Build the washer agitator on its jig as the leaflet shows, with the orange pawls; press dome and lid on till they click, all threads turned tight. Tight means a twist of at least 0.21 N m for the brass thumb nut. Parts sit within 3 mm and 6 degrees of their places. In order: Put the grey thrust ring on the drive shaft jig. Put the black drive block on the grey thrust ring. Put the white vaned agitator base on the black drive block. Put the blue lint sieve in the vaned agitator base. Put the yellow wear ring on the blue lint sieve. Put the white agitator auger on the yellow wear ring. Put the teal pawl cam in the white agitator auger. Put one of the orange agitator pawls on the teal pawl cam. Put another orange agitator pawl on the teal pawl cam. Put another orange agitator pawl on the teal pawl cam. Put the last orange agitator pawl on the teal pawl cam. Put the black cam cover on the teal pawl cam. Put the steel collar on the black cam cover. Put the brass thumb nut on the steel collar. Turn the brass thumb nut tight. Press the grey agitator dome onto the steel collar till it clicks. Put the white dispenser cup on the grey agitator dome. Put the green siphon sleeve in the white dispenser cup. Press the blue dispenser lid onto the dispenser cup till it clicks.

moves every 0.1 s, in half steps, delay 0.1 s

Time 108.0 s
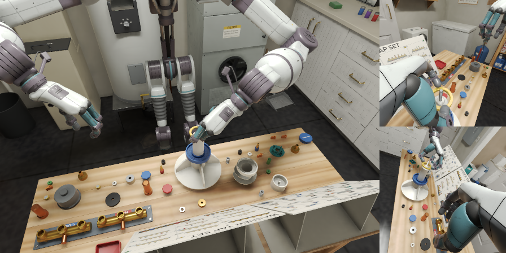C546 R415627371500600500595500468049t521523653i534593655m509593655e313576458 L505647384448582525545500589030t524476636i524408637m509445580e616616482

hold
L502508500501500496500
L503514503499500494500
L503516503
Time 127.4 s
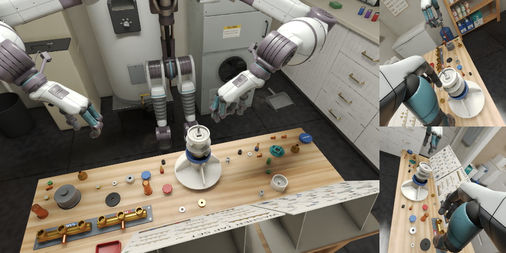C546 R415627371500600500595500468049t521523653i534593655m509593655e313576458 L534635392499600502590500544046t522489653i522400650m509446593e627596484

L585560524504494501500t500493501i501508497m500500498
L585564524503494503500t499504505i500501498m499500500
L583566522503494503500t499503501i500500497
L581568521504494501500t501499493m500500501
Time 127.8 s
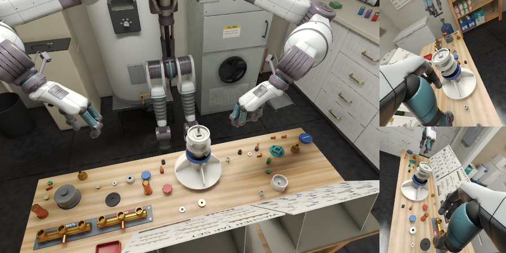C546 R415627371500600500595500468049t521523653i534593655m509593655e313576458 L554650398496600505588501548042t521486653i522403646m508446592e634595503

L579568521504494501500t501496491
L579570521506494501500t501491497i501506499m500500499
L579570521504494501500t499501501i500499500m500500501e510494537
L579572521504494501500t500501498i500499500e508494535
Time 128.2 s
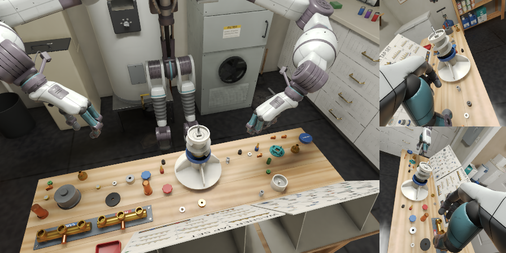C546 R415627371500600500595500468049t521523653i534593655m509593655e313576458 L571664402495600508585500552034t523480646i523405645m508446592e636595512

L577572522504494501500m500500501
L575572520504494501500
L573576522504496501500
L572578519501496502500
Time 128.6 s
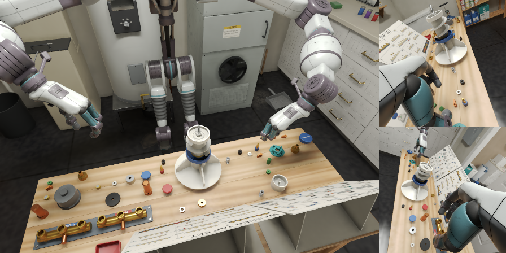C546 R415627371500600500595500468049t521523653i534593655m509593655e313576458 L587680407493599511583500555038t523482643i522402645m508446593e636596518

L562574517502496500500
L548570514
L529558507500498498500
L512544503e493512494
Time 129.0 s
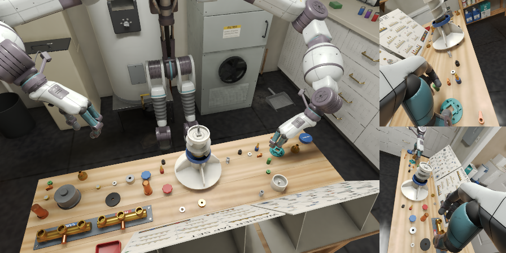C546 R415627371500600500595500468049t521523653i534593655m509593655e313576458 L598694410492599512582500557038t523482643i522402645m508446593e635600519

L502528500
L500512500
L500506502500500500500
hold
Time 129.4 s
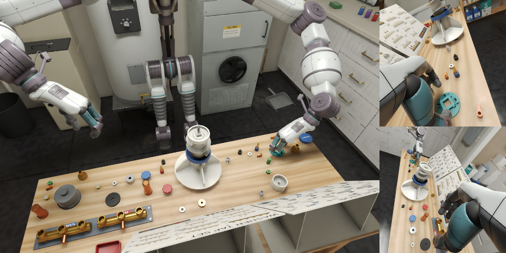C546 R415627371500600500595500468049t521523653i534593655m509593655e313576458 L598699410492599512582500557038t523482643i522402645m508446593e634602518

hold
hold
Lt499502503i499498503
L502504500t499502505i499497505
L504506499500498500500
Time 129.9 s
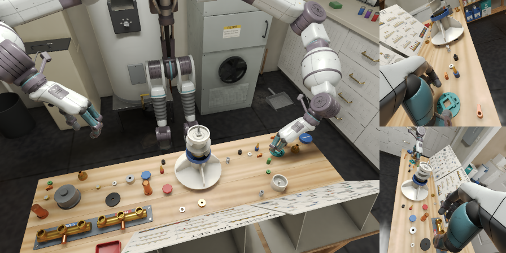C546 R415627371500600500595500468049t521523653i534593655m509593655e313576458 L598699410492599511582500557040t522483645i522401647m508446593e634602518

L504510499
L502510500
L500510500
L500510500t500501500
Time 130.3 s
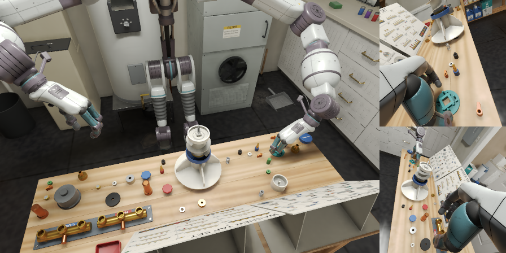C546 R415627371500600500595500468049t521523653i534593655m509593655e313576458 L599701410492599511581500558042t522484648i521399650m508446593e633603518

L500510500
L500512500
L500510500
L500510500
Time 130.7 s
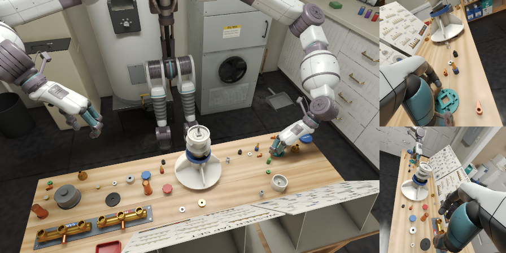C546 R415627371500600500595500468049t521523653i534593655m509593655e313576458 L599703410492599511582500558042t522485648i521399650m508446593e633604517

L500510500
L498512500
L500510500
L500510500
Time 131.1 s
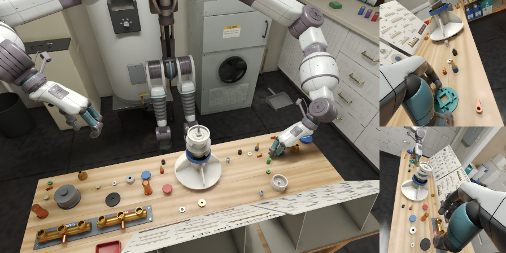C546 R415627371500600500595500468049t521523653i534593655m509593655e313576458 L599705410492599511582500558042t522485648i521399650m508446593e632606517

L500500500
hold
hold
hold
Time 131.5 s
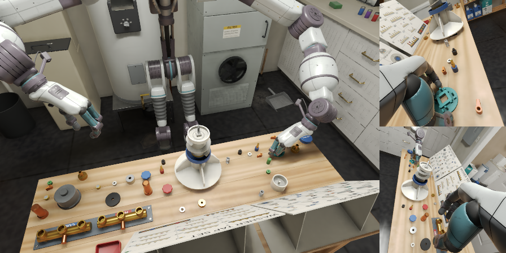C546 R415627371500600500595500468049t521523653i534593655m509593655e313576458 L599705410492599511582500558043t522485648i521399650m508446593e632606517

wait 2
L501502502t499499499i500501498
Lt501495492i501504493
Lt501495491i501504492
Lt502496492i502504492
